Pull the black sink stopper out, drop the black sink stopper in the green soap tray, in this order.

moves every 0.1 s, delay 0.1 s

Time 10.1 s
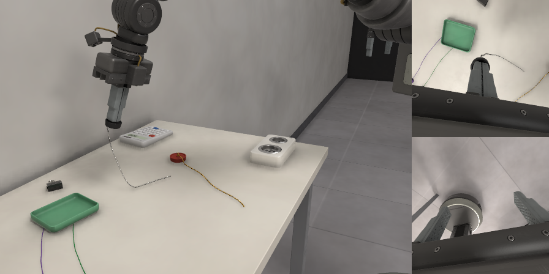C521 R675562647500600500585500553110e726485615 L449563436471596496556520581000e525480415

L467543474499495504500
L470542477499496504500
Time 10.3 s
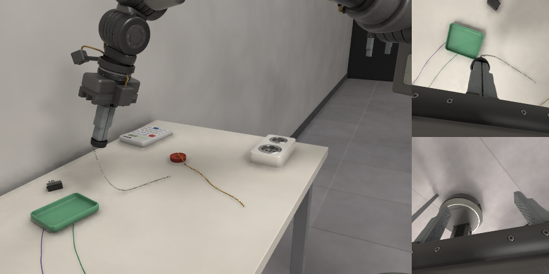C521 R675562647500600500585500553110e726485615 L444569432469595496553521582000e521488416

L473539479499496504500
L477534481499496504500
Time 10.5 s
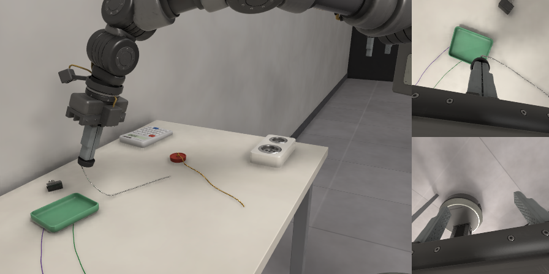C521 R675562647500600500585500553110e726485615 L438578427467594495550522584000e518495419

L481529484499496504500e490519518
L486524488500496504500e493513514
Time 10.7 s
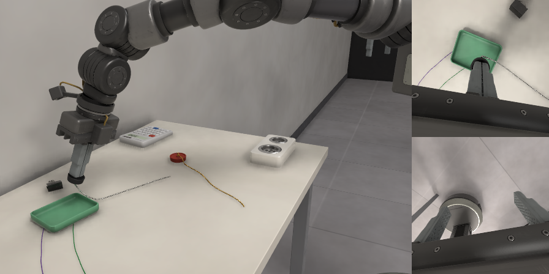C521 R675562647500600500585500553110e726485615 L433585424465594494547523585000e516501422

L490516492e495511510
L494507496
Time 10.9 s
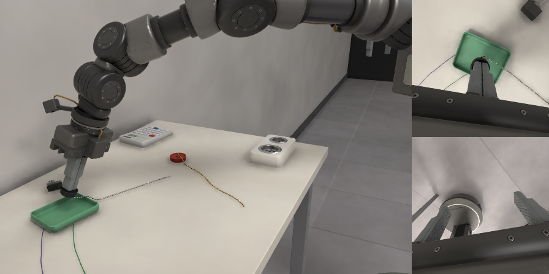C521 R675562647500600500585500553110e726485615 L429592420463593493544524587000e514504425

hold
hold
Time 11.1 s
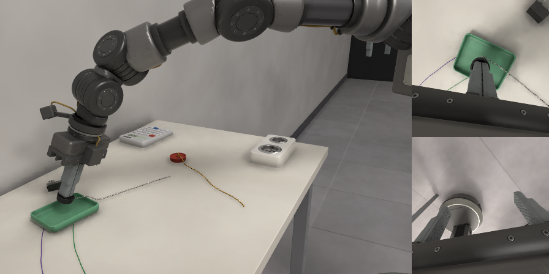C521 R675562647500600500585500553110e726485615 L428594419463592492543524587000e514505426

hold
hold
hold
